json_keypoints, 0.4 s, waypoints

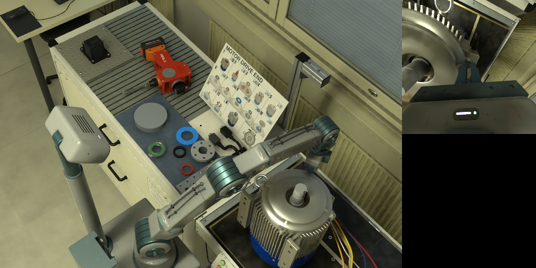R 620 -169 352, 0 0 -100, 91 42 0, 9. Base. Camera -273 -620 1798, 38 45 -81, 78 -63 2
{"arm": {"points": [619.4, -168.2, 472.4, 606.7, -174.6, 352.3, 632.8, -162.5, 352.4]}, "base": [0.0, 0.0, 0.000]}

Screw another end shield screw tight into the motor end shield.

{"arm": {"points": [619.8, -168.1, 471.3, 609.8, -165.5, 351.3, 628.5, -172.7, 351.2]}, "base": [-0.1, 0.0, 0.000]}
